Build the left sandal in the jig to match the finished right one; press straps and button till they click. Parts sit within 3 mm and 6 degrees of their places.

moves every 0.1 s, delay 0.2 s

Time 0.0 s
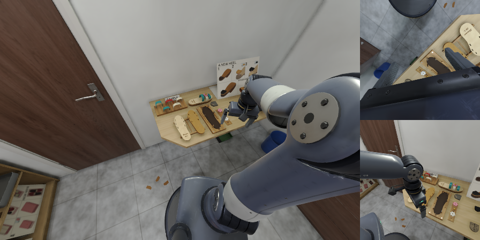C552 R565624337500600500402500518110e543526265

hold
B501501504
B505502514
R500500500 B511504528
B516506541
B520508552
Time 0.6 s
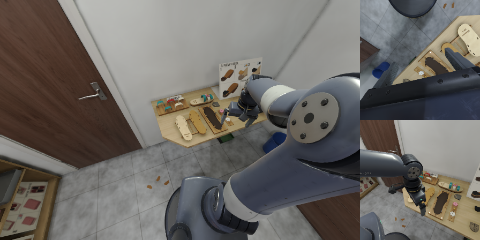C552 R565624337500600500402500518110e543526266

B522509561
B525511569
B527512574
B528512575
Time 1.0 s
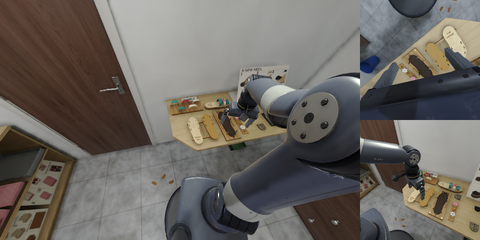C552 R565624337500600500402500518110e543526265

B526511571
B524511567
B521509559
B518508550
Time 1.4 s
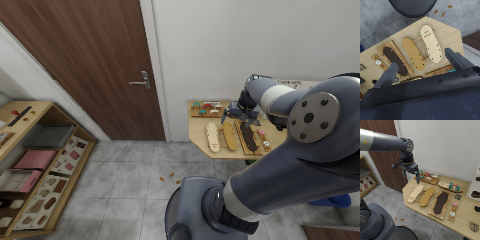C552 R565624337500600500402500518110e543526265

B515506538
B510503524
B504501511
hold
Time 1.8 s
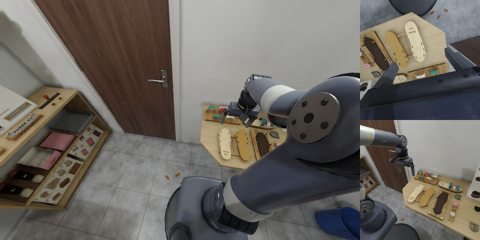C552 R565624337500600500402500518110e543526265

hold
hold
hold
R504504501
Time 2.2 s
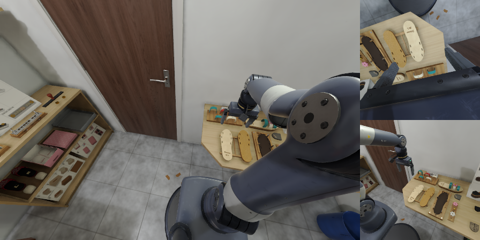C552 R565624337500600500402500518110e543526265

R510509502500500500497
R519517505500501500500
R526524508500501500497
R532530509500501500500
